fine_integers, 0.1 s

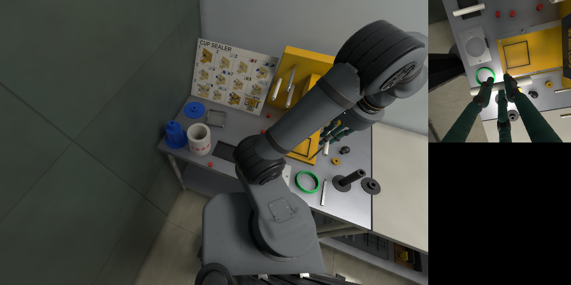R 368 -260 228, 3 9 -100, 99 12 4, 27. Base. Head -1 60. Camera 7 167 841, 50 -1 -87, -2 -100 0
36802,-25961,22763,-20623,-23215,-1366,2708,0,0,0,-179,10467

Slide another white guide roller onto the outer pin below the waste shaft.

35902,-31335,22383,-20726,-23119,-1567,0,-2,-1,-5,-179,10467
